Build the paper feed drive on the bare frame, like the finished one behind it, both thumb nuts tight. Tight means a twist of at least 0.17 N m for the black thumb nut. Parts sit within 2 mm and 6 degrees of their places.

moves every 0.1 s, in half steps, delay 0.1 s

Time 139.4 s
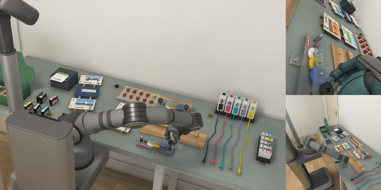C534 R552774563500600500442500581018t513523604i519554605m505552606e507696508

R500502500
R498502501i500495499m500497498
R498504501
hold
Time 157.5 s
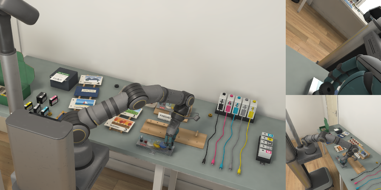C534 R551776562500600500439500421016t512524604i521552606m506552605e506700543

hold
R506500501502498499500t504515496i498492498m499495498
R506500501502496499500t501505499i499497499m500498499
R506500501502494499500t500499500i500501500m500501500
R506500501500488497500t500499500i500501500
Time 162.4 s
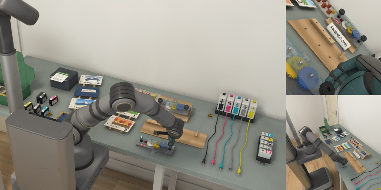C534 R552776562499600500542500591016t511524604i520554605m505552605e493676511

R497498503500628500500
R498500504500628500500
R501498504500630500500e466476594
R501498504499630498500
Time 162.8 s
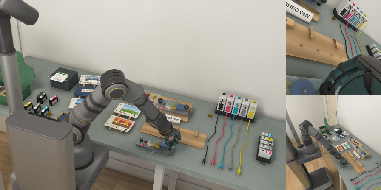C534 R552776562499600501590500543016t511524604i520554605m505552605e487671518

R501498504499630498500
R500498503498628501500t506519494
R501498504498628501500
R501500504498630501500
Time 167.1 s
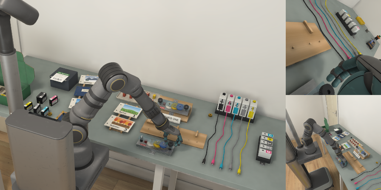C534 R552776563501600500599499515029t513519605i520560605m506560605e484670527

R499502498500372503500
R500500497501374502500e540532409
R504498499503374500500
R506496501503372500500
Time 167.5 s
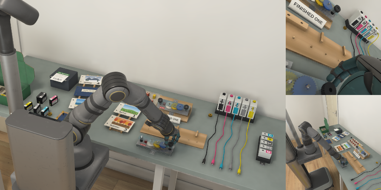C534 R551776562499600499559501581029t513519605i520560605m506560605e490674513

R506498501503372500500
R503500500500372500500
R500500500500372500500
R500500500500372500500
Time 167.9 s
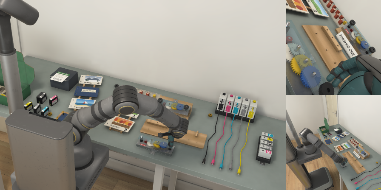C534 R552776563500600500492500600029t513519605i520560605m506560605e498682510

R500500500500374503500
R500500500498374501500
R498500501498400501500
R498500501498444501500
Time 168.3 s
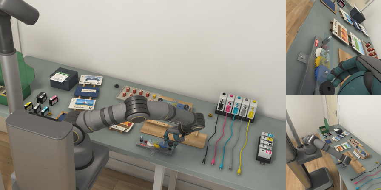C534 R552776562501600500420501560029t513519605i520560605m506560605e510698519

hold
R498498501500496500500
hold
hold
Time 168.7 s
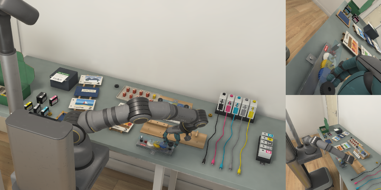C534 R552776562500600500415500552029t513519605i520560605m506560605e510700520

Rt500501500i500501500
R500500500500502500500t500506500i500496500m500495500
hold
R498500501500504500500t500505500m500495500
R498500501500504500500t500505500i500496500m500495500
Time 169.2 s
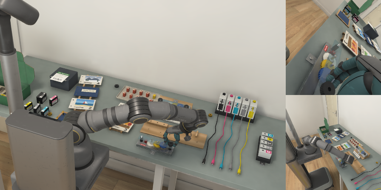C534 R552776562500600500415500553021t513523605i520557605m505556605e510700520

R498500501500504500500t499500500i500496501m500499500
R498500501500512500500
R498500501500548500500t500506498i499499499m500497498
R500500500500588500500t502514496i499497498m500494498
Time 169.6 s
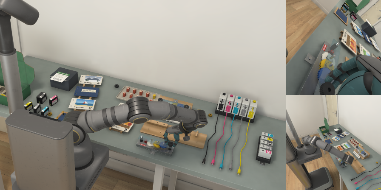C534 R552776562500600500421500562020t512522605i520554606m506555605e509698518

R500500500500616500500t502517495i499496498m499493498
R498498501500626500500t503516495i499495498
R498498501501628502500t503517495i499493498m499493497
R498498501501628502500t503519494m500492497
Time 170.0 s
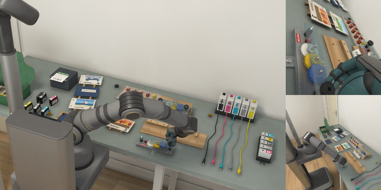C534 R552776562500600499483501599017t512525604i520555605m505553605e501685510

R500498503500628500500i499493498
R500498503500628500500t504520493
R500500503500630500500
R500500503500630500500
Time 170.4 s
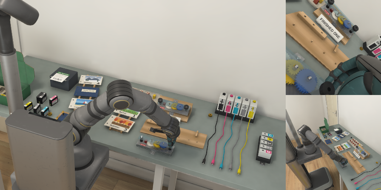C534 R552776562499600500559500581016t512525604i520554605m505553605e491675512

R498500504500628500500
R501498504499628498500e464476601
R504498505499628498500
R503498503499628498500
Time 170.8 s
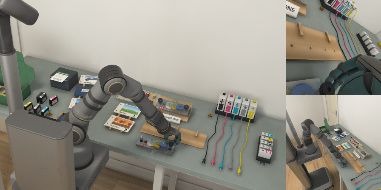C534 R552776562500600501599500514016t512524605i520554605m505552605e484670527

R501500504500628500500
R501500504498630501500
R501500504498630501500
R503500503498628501500
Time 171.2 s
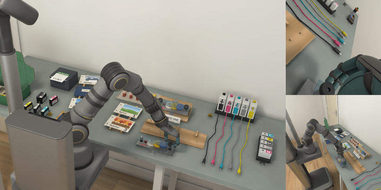C534 R551776562500600501585501447016t512524605i520554605m505552605e487673534

R503500503500628500500
R503500503500628500500
R503500503500628500500
R504500502500628500500
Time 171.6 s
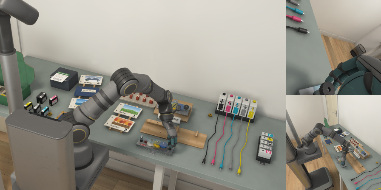C534 R551776562500600501512501401016t512524604i520554605m505552605e498686543

R504500502500628500500
R503500500498622501500e548580492
R503500500498584501500
R503500500500542500500
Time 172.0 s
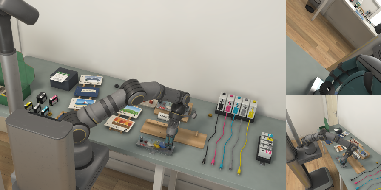C534 R551776563500600500444500417016t512525604i520554605m505553605e506699543

hold
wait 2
R503498497t502510497i499496499m500496498
R503498497500498500500t500499500i500499500m500499500
R503498497500496500500i500501500m500501500
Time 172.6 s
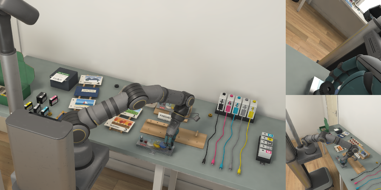C534 R551776563500600500439500421017t512524604i520554605m505553605e506700543

R504498499499488498500t500499500i500502500m500502500
R504498499500452497500t500499500i500503500m500503500
R503500500502410499500t501498500i500504500m500503500
R501498502500380500500t501496500i500504500m500506500
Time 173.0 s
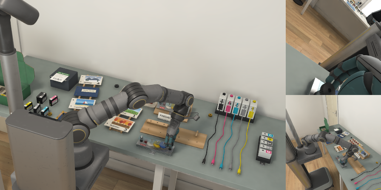C534 R552776562501600500454500411022t512521605i520557605m505556605e504696543

R500498503500368500500i500502500
R498498501500366500500t500498500i500501500m500503500
R500500500500368500500
R498500501500368500500
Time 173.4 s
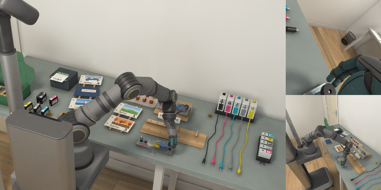C534 R552776562501600501522501402029t513518605i520559605m505560605e498685540

R498500501500368500500
R498500501500368500500i500501500
R498500501500368500500
R498500501500368500500e469470448
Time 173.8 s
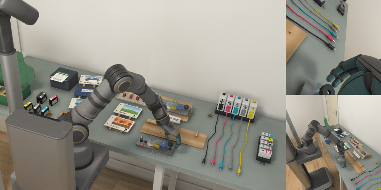C534 R552776562500600501587500450029t512518605i520560605m505560605e489674533

R498500501500368500500
R497500500501368502500
R497502500500368503500
R499502498500368503500
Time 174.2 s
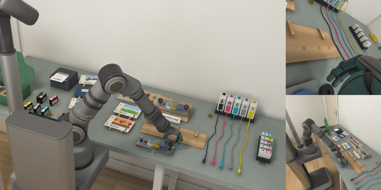C534 R552776563500600500592500540030t512518605i520560605m505560605e486671520

R503498497501368502500
R504496499503370500500
R504498499503370500500
R503500500503368500500e563566495
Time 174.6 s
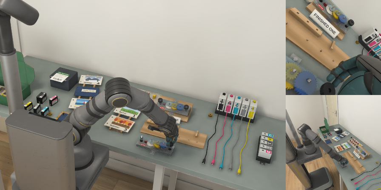C534 R552776562500600499533501594030t512518605i520560605m505560605e495679509

R502502499501368502500
R500500500500368500500
R500500500498368501500
R498500501498368501500
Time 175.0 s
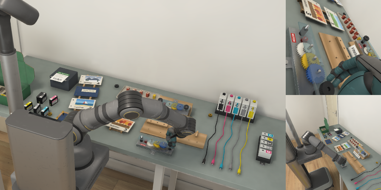C534 R552776562501600500453500588030t512518605i520560605m505560605e506692514

R498500501498376501500
R498500501498414501500
hold
hold
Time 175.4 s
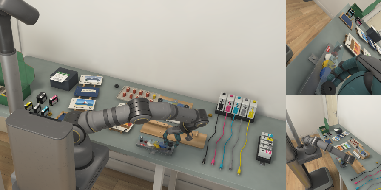C534 R552776562500600499409500541030t512518605i520560605m505560605e511703523

hold
hold
Rt500504500i500498500m500497500
R497498503500502500500t500506500i500496500m500495500
R497498503500504500500m500495500
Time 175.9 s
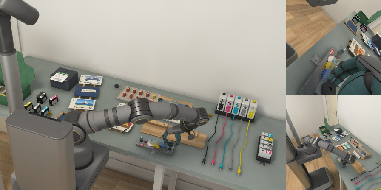C534 R552776562500600499408501539029t512519605i520560605m505560605e511703523

Rt500505500i500496500m500495500
R500500503500504500500t500502500i500496500m500495500
R500500503500512500500t500500499m500500499
R500500503500546500500t500503499i500501500m500499499
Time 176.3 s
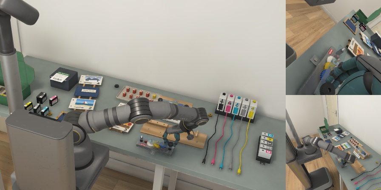C534 R552776562500600499409500541020t513523605i520556605m505555606e511702523

R498500501500584500500t501511497i499498499m500496498
R498498501500610500500t502519495i499494498m500492497
R497498500502620499500t503521493i499491497m500491496
R498498501503624500500t504522492m500491496
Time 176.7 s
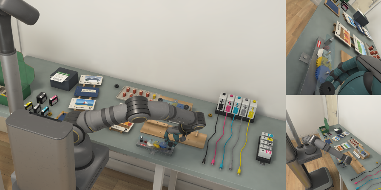C534 R552776562500600499440501580017t511525604i520555605m505553605e506692514

R497498503501624502500
R497498503501624502500m499491497
R497498503500624500500
R497498503500622500500
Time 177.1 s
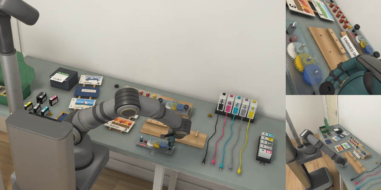C534 R552776562499600500512500599016t511525604i520554604m506553604e496679510

R497498503500620500500
R498498504500612500500
R498498504500600500500
R498498504500592500500
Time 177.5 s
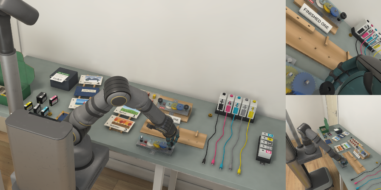C534 R552776562499600500575501566016t511525604i520554604m505553605e488672516

R499498506499590498500e470480584
R499498506499590498500t506521493i498491498m500491496
R501498504499588498500
R501498504500588500500
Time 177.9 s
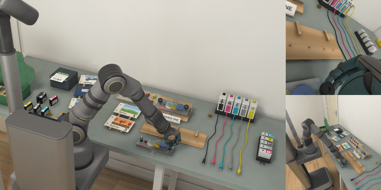C534 R552776562500600501599500516016t510525604i520554605m505553605e484670528

R501498504500588500500
R501498504500590500500
R501498504498590501500
R501498504498590501500t507522492i499492497
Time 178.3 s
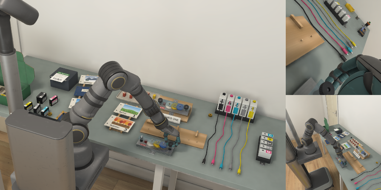C534 R551776562500600501593500463016t510525604i520554605m506553605e487673534

R501498504500588500500
R501498504500588500500
R501498504500586500500
R501498504500570500500t510522492
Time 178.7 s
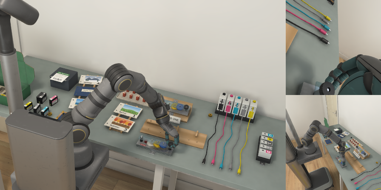C534 R551776562500600501560501420016t508525604i520553605m506553605e492679540

R500500500500476500500
Rt512522492i498493498m499489495
hold
hold
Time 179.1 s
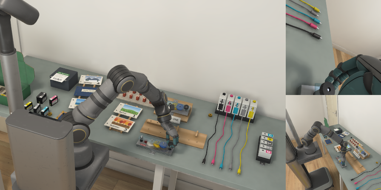C534 R551776562500600501562501421016t511525604i520554605m506553605e491678539

hold
R504498502t509525489i498489496m499489495
R505498503499502498500t509531485i498486495m499486493
R507498505499504498500t509532484
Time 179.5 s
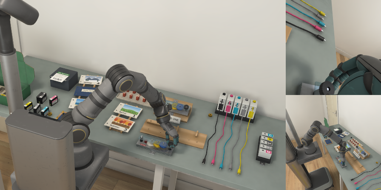C534 R551776562500600501563501422016t511525604i520554605m505553604e491678539

R507498505499506498500
R507498505500516500500t510532484i498486495m499485493
R505498503500526500500
R507498502500534500500
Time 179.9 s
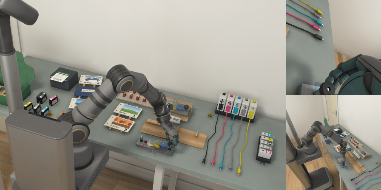C534 R551776562500600500556500417015t509526604i520554605m506553605e492679540

R507498502500536500500
R505498503500536500500t513532484
R504498502500536500500
R504498502502538499500t516532484m498483492
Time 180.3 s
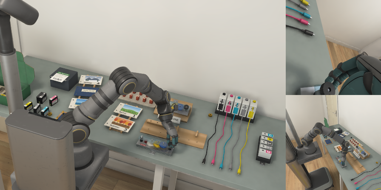C534 R551776562500600500536500407015t507526604i520553605m506554605e495683542

R504498502502538499500
R506498501500538500500
R506498501500538500500t517531484i497485494m502489494
R507498499500538500500
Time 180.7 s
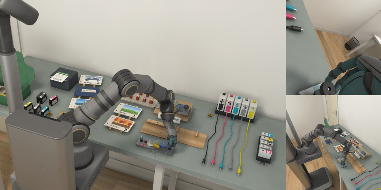C534 R551777563500600500514500401012t508527603i521554605m502550604e497686543

R507498499499536498500
R507498499499530498500
R507498499502522499500
R507498499502516499500t518531484i495484494m500487494
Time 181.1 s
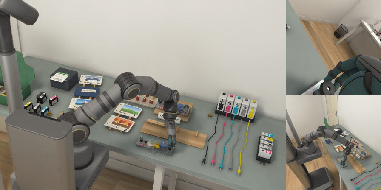C534 R551777563500600499496499400012t507528603i522554605m504552604e499690545

R507498499500514500500
R507498499500514500500t520531483i495484493
R507498499500514500500
hold
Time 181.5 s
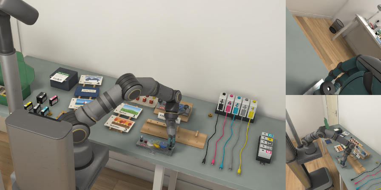C534 R551777563500600500489499401013t507528603i521554605m503551604e500691545

hold
hold
R502500499500500500500
hold
hold
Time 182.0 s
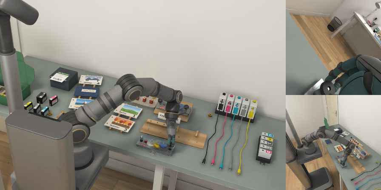C534 R551777563499600499488499401013t507528603i521554605m503551604e500691545

R503500500
R500500500500500500500i496481492m501489494
hold
Rt516530484m501493497
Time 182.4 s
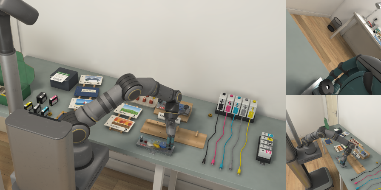C534 R550777563499600499488499401009t512529603i519556605m504545601e500691545

Ri498479492m500500501
Rt513528485i498480492m500502502
R513498497t508514495i498490497m500501500
R515498496500502497500t499500500i499500500m500500499
R516496495t500499500i499501500m500501499
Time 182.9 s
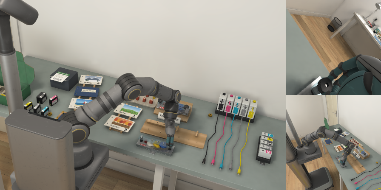C534 R550777563499600499488499401008t513529603i520557605m504542600e500691545

R515496496500500497500t501498500i500501500m500502500
R515498496502496499500t502499500i500502500m500504501
Rt502497500i500503500m500505502
R515498496500496497500t502490500i500508500m501516504
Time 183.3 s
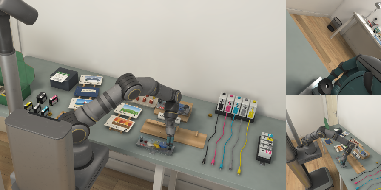C534 R550776563499600500489500401012t511526604i519560605m504542599e500691545

R515500496500496497500t502489500i501506500m501522506
R513500494500470497500t501492501i501503500m501526507
R514498491499432498500t500498501i501499500m502529507
R514498489499400498500i500497500m504530507
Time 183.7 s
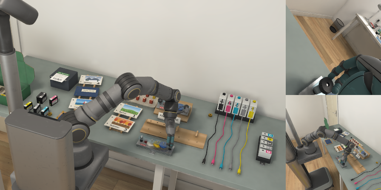C534 R550776564500600500499500400028t513516604i520565605m504547599e498688544

R516498487499386498500i500496500m504533507
R518498488500380500500m505535506
R516502497501378502500m505528504
R500498503500380500500m500494500
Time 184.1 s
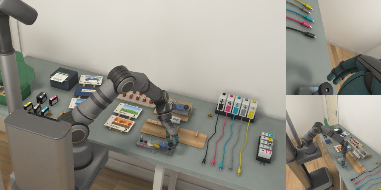C534 R552776562501600500554499416039t513517605i520562605m507574606e493679540

R497494503500382500500m498483500
R498496501500382500500m497482499
R498496501500382500500
R498498501500382500500
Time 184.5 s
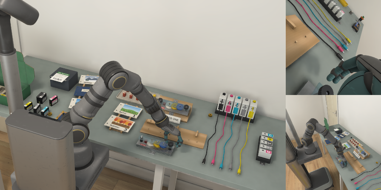C534 R552775563501600500597499475034t513517605i520561605m506566606e485671533

R496500501501384502500
R496502498500384503500
R499498498500384503500e541528392
R503494497503408500500
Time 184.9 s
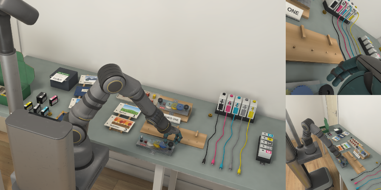C534 R551776563500600499584501554032t513517605i520561605m505562605e487671517

R506494501503448500500
hold
R503498503
R501498502502500499500
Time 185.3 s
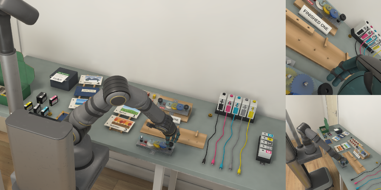C534 R552775562500600500562500578032t513517605i520561605m505562605e489673511

hold
hold
R501496502i500501500
R501480502
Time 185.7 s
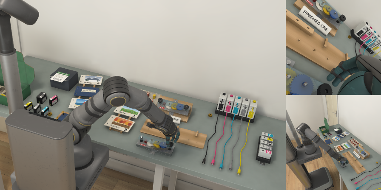C534 R552775562500600501562500578032t513517605i520561605m505562605e489674511

R501460502
R500448503
R500450503
R498466501
